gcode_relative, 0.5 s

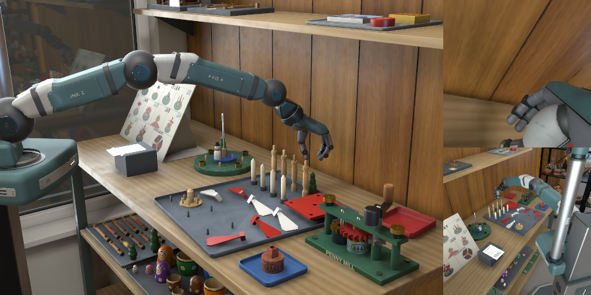R 792 326 121, 1 18 -98, 98 18 4, 22, tips 15 29 125, 24 65 126, 6 66 125. Base. Camera 822 -1175 637, -19 93 -31, 98 19 -3

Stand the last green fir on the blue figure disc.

G91 G1 X3.7 Y-2.4 Z-18.8 A0.3 B0.0 C-0.1 S21.8
